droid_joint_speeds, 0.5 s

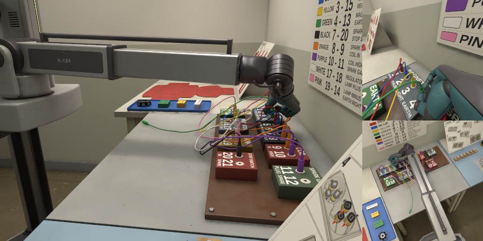R joints 4 87 327 47 -79 -32, 867 102 58, -36 45 -82, 82 57 -5, 0, tips 19 35 105, 19 59 103, 7 32 70, -8 29 65, -18 30 57. Torso joints 609. Base. Camera 750 -795 314, -20 93 -30, 98 20 -2

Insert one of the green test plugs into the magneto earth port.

[0.00, 0.00, 0.000, 0.00, 0.00, 0.00, 0.96, -0.003, -0.007, -0.002, -0.002, 0.011, 0.002, 0.000, 0.004, 0.021, -0.002, 0.002, 0.013, -0.001, 0.002, 0.016, 0.000, 0.000, 0.000, 0.000]
